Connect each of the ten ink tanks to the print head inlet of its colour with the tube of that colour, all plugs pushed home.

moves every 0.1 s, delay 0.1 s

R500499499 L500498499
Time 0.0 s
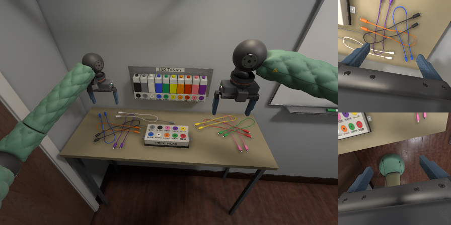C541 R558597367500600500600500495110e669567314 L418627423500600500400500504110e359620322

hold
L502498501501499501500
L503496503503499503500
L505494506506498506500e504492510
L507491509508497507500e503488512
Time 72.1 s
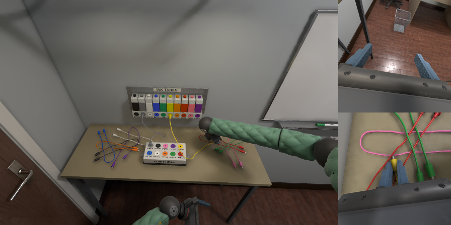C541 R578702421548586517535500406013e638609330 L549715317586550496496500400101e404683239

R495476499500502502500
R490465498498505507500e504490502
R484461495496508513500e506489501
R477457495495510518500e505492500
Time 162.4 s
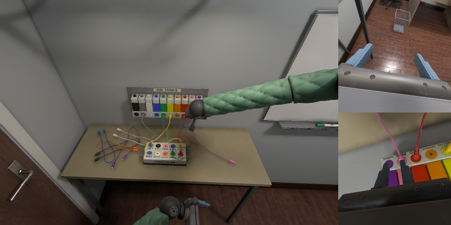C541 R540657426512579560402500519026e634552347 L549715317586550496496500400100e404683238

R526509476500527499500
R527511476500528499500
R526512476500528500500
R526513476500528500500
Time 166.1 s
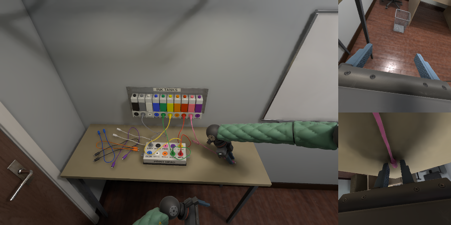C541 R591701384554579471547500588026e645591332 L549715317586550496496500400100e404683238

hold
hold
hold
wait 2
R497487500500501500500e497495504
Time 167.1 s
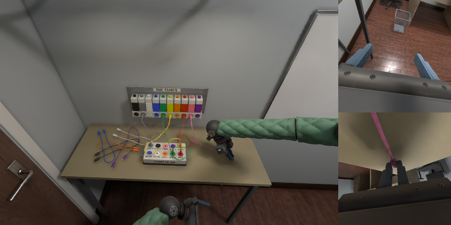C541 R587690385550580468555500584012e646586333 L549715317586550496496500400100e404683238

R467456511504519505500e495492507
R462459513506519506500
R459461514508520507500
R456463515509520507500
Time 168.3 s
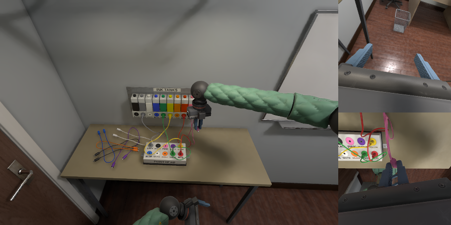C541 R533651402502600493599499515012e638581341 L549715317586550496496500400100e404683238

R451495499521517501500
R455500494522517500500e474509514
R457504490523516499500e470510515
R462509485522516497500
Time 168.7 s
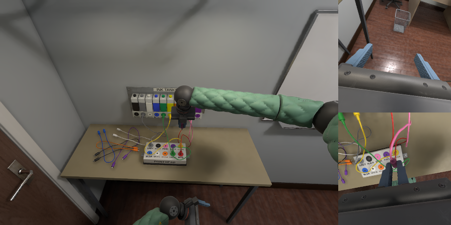C541 R516649402502598519600499492012e631583345 L549715317586550496496500400100e404683238

R468514482522516495500
R474518479523515493500
R479520478523515492500
R484522477522515491500e455524510
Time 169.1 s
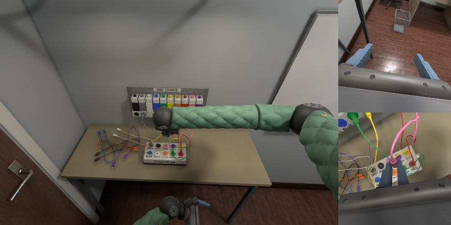C541 R501657394519584551594499467012e612594352 L550715317586550496496500400100e405683238

R489524479521514490500e454524508
R494525489519512491500e460522505
R497529498514509492500e467522501
R500527509508505495500e480515499
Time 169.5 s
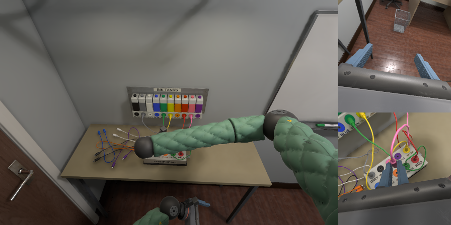C541 R497666388538565566587500450012e598601354 L550715317586550496496500400100e405683239

R501525515e489510498
R502521515e495507498
R501516512e496506499
R500511508e497504499
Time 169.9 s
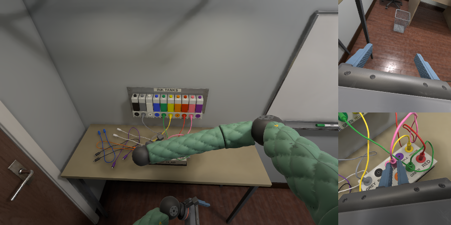C541 R497679394544558568584499446012e592607353 L550715317587550496496500400100e405683238

R500506505
hold
hold
R501499499
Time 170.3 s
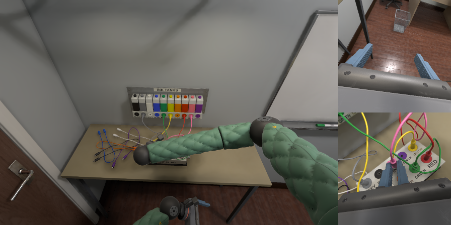C541 R497681396544558568585499447012e591607353 L550715317587550496496500400100e405683238

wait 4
R502499498
hold
hold
hold
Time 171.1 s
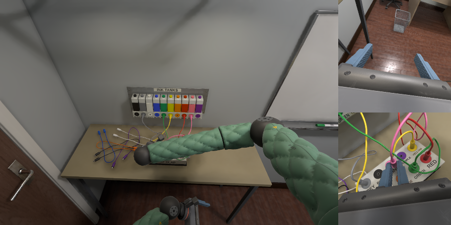C541 R497682396544558568585499447012e592608353 L550715317587550496496500400100e405683238

R499501506
R498504512
R498505515501500501500
R499505514
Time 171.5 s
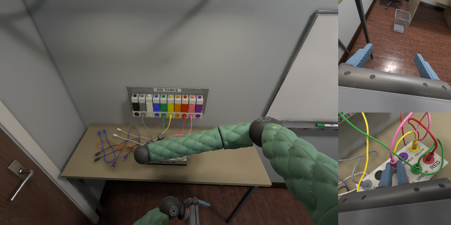C541 R497683400544558568584499446012e590608353 L550715317586550496496500400100e405683239

R500505508e495499502
R500505502e495499502
R500504499e497504499
R501505498e498506498
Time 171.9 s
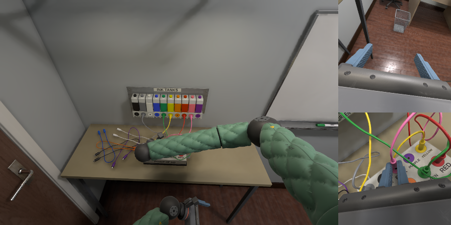C541 R496685403543558569585501447012e589608353 L550715317587550496496500400100e405683238

R501508499499500501500e498506498
R501510499498500501500
R502510499
R502507499
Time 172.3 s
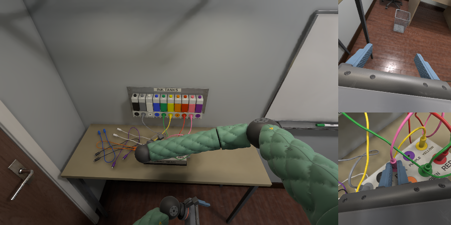C541 R496688403543559569584501446012e589610353 L550715317587550496496500400100e405683239

hold
hold
R502501499499500500500
R502498499500500500513
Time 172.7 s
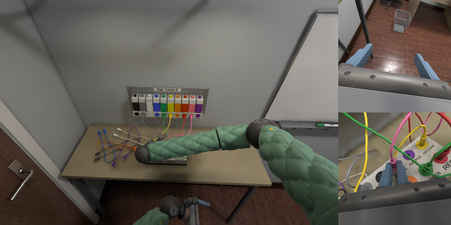C541 R496688403543559569585501447012e589610353 L550715317587550496496500400100e405683239

hold
R502497499
hold
R500497498501500499500
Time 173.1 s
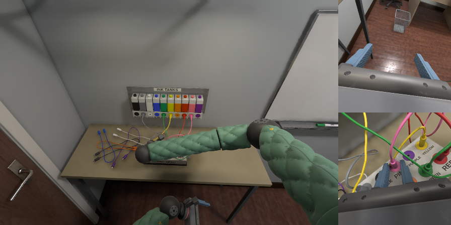C541 R496688403543559569584501447025e589610352 L550714317587550496496500400100e405683238

R498492494
R495486490500500500500
R494480489e499493503
R496476489499500501500e501490504
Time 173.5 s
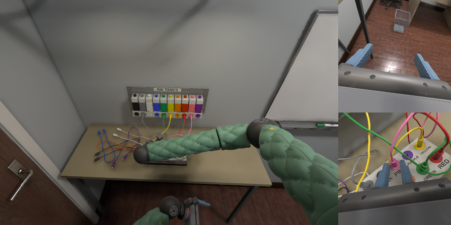C541 R495683400543558569585501447025e589608353 L550715317587550496496500400100e405683238

R499470487496500503500e508489503
R504467483492501505500e518490500
R514464479489501506500e529489497
R522465477488501507500e538488494
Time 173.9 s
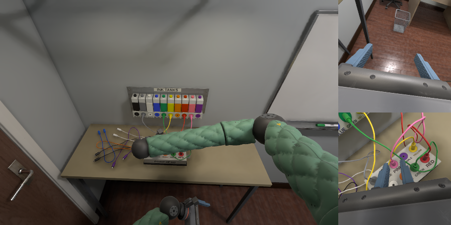C541 R495672394540566564584501446025e593605354 L550715317587550496496500400100e405683238

R530468477488501508500e546490489
R534472477487501508500e549490486
R533476479488500507500e546491484
R529478481490500506500e540491485
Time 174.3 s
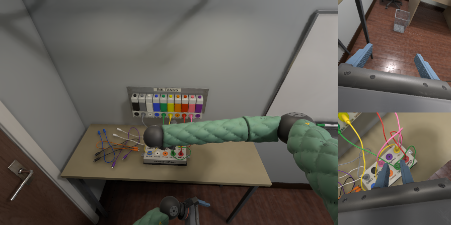C541 R509658384531581549584500446025e616599348 L549715317586550496496500400100e405683239

R523481484491501505500
R517483487493501504500
R511487491495500503500
R506491494497500502500
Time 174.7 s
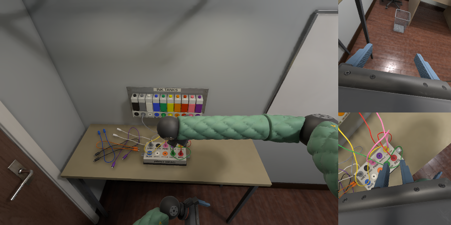C541 R517651379526588540584500446025e627596344 L549715317586550496496500400100e404683239

R502495496
R500497498499500500500
hold
hold
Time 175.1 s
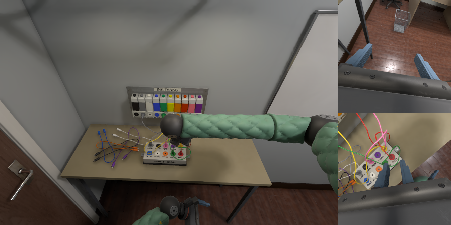C541 R518650378525589538584500446025e628596343 L549715317586550496496500400100e405683239

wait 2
R498499499
hold
R498499499
hold
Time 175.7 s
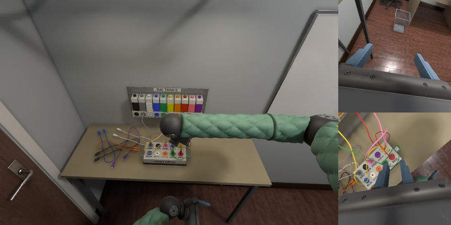C541 R517650378525589538584500445025e628596343 L549715317586550496496500400100e405683239

hold
hold
B501502504
B503507516
R498499499 B506514533
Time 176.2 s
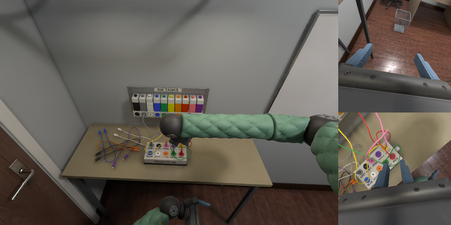C541 R517650378525589538584500446025e628596343 L549715317586550496496500400100e404683239

B508521549
B510527560
B511530567
B511530567
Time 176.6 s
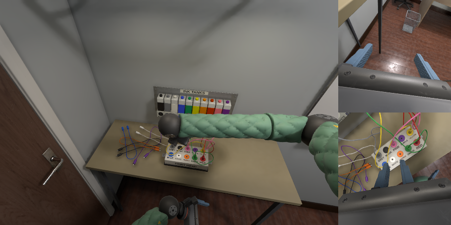C541 R516651378525589538584500446025e626596343 L548715317587550496496500400100e403683238

B510528564
B509524555
B507519543
B505512527
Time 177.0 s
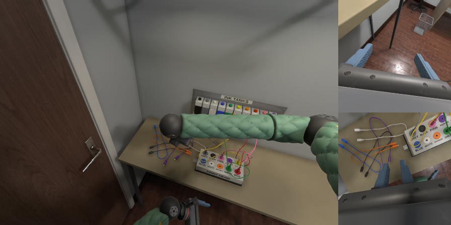C541 R518650377525589538584499445025e629596342 L550714316587550496495500400100e406683238

hold
hold
hold
hold
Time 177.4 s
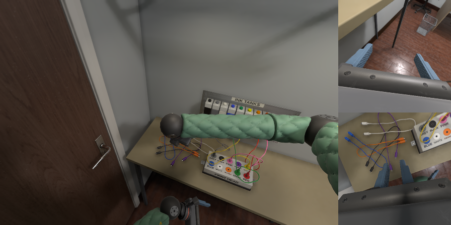C541 R518650378525589538584500445025e628596343 L550715317586550496496500400100e405683239

hold
hold
R493495506500498500500
R489491512500494500500 L498498499
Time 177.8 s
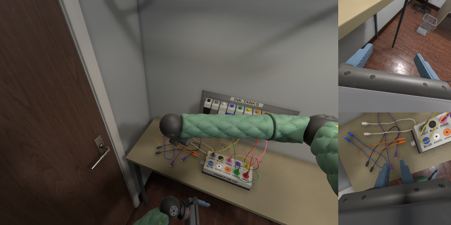C541 R517650379525589538584500446025e627596343 L549715317586550496496500400100e405683239

R486496515500486500500 L490498500
R486504515500479500500 L479499501500499500500
R486509515500475500500e504490501 L469500503500495500500
R486510514500473500500e506490500 L461500504500491500500
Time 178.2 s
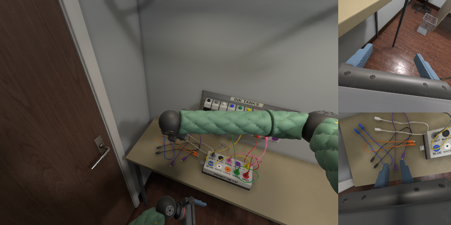C541 R511650385516589543594499466025e626593345 L544715317586550497497500400100e401682238

R485511513500471500500e507492499 L455499505500489500500
R486512512500471500500e508494498 L452499505500488500500
R486513512500471501500e507494498 L454499506500487499500
R487514511500471501500e505493499 L459500505500488499500
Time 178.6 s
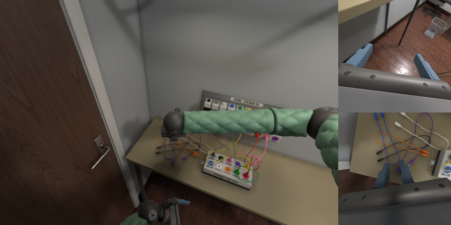C541 R505657392495589545599499512025e630589345 L523715320586550513515500401100e386676225

R488515511500471500500 L467499504500490500500
R489514510500471500500 L474499503500493500500
R489515508500472501500 L483499502501495500500
R489515507500472501500e498493503 L488500501501496500500
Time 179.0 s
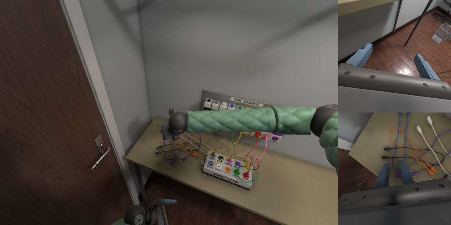C541 R500663397477589539586500552025e631586345 L511715322584550523526500404100e381672217

R490517506500471500500 L494499500
R490516506500471500500
R491517505500472500500
R492517504500472500500
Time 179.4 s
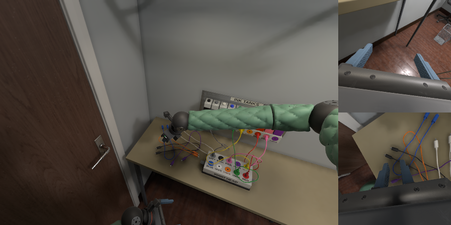C541 R496672399463589526557500582025e629583347 L510715322583549525528500404100e380671216

R492518502500471500500e486493510
R492517501500471500500e483498510 L500499499
R493518501500471500500e483505508
R495519500500472500500
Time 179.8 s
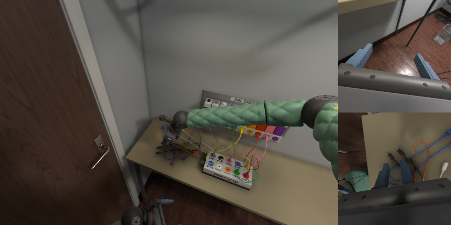C541 R492680401456589508518500598025e624582350 L510715322583549525528500404100e380671216

R496517499500474500500
R497515498500476500500
R497512498500480500500
R498510497500485500500
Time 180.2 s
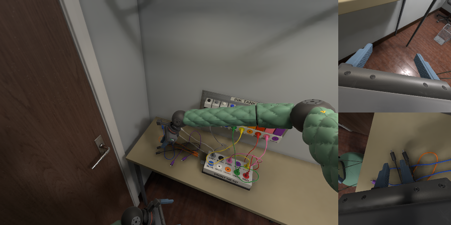C541 R491687400456589492483501599025e618588351 L510715322583549525528500404100e380671215

R499506498501489500500e491509501
R500504498501493500500e491507502
R500501498500497500500e495503501
hold
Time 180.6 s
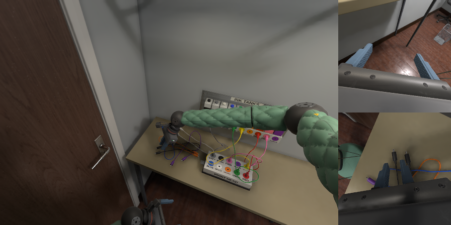C541 R490690400457589487472500596025e616590351 L510715322583549525528500404100e380671215

hold
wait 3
R497503498
R493508497500501500500
R490513496500502500500
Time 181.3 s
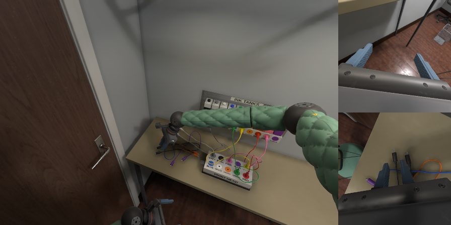C541 R488691400457589487473500596025e614591352 L510715322583549525528500404100e380671216

R491515497500502500500
R493515497500502500500
R495515497
R497512498e491509500
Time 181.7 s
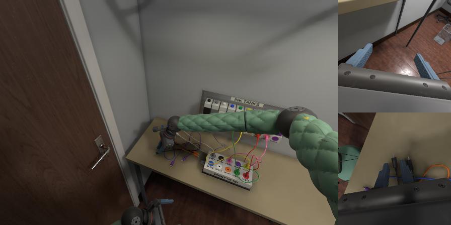C541 R486697399456589488475501597025e612595352 L510715322583549525528500404100e380671215

R499508498e492506501
R500504499
R501503499
R501501499
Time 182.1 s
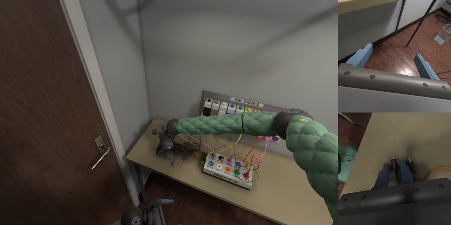C541 R485702399456589488475501597025e609597352 L510715322583549525528500404100e380671215

hold
R500498498501500500474
R500498499
hold
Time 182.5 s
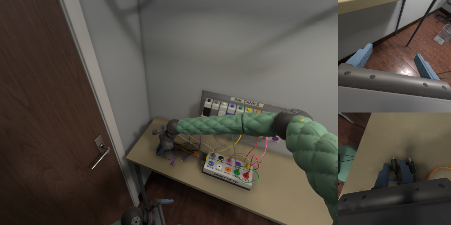C541 R485702399456589489475500597022e609597352 L510715322583549525528500404100e380671215

hold
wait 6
R502498499
hold
hold
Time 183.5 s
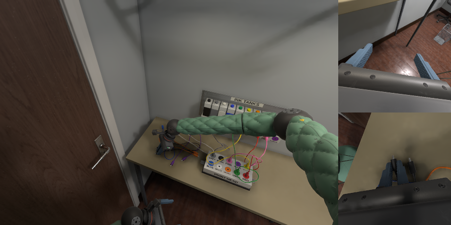C541 R485702399456589489475500597012e610597352 L510715322583549525528500404100e380671215

hold
R501489499 L501486500
R502478499 L501471503500499500500
R506466500500502500500e509484502 L500457510500497500500
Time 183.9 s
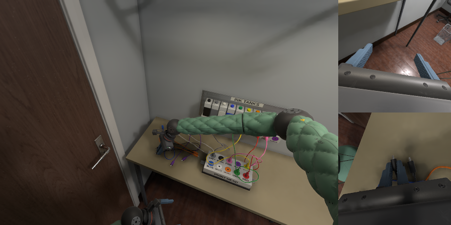C541 R485699399456589489475500597012e611595352 L510711322583549525528500404100e380671215

R509459501500504500500e513478502 L500452519500496499500
R514453503500507500500e518475500 L500451532501495498500
R518450505499510500500e523472497 L499455544501494498500
R522448507499512501500e526470495 L499462553501493499500
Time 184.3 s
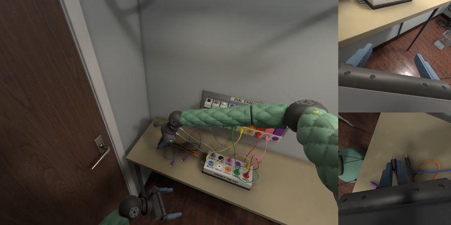C541 R489682400456590493483500599012e620583352 L509692333582548530535500406100e385675221

R524447508500514501500e527469493 L499467558501493498500
R524449507500515500500e525471492 L500473560501494498500
R525448508500515500500e524471491 L501477561501494498500
R524449507500515500500e523471490 L503480562501493498500
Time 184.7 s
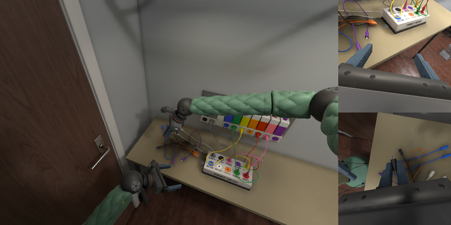C541 R499660403455589502504500600012e632569347 L508679358580545538543500410100e394680238

R523447507500515500500 L505482563501493499500
R520447507500515500500 L510485563501493499500e536506551
R517449507500515500500 L514489562501493498500e539505549
R511454506500515500500 L520494555502494498500e541503544
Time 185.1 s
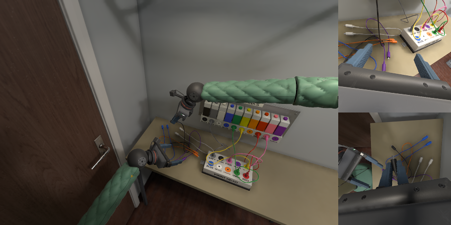C541 R507641406456589511524500597012e639559343 L511673382578544545551499414100e403682253

R506461504500515501500 L524498546502495499500
R503469504501515502500 L524500534501495499500
R502474504503514504500 L521502524501496500460
R501476503505514507500e509495493 L516502515501497500460
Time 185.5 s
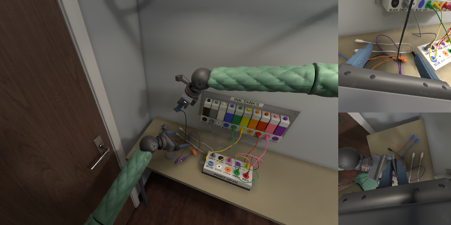C541 R511625409458588521545500589012e644550340 L520672402575541552557499418100e419683267

R502475503506515509500 L512501509500498500460
R502475503507515509500 L505502503500499500460
R503474503508516510500 L501502500500500499463
R503470502510516510500 L499510499
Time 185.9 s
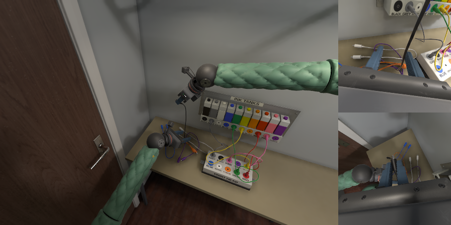C541 R512613411454579540565500576012e650548334 L526673407574541554559500419034e425683271

R504466501511515510500 L499516499500500500500
R503456501512515510500 L499524499
R504448501512515509500e507504493 L499528499e500498503
R504444500512515508500e504498497 L499529499e502498498
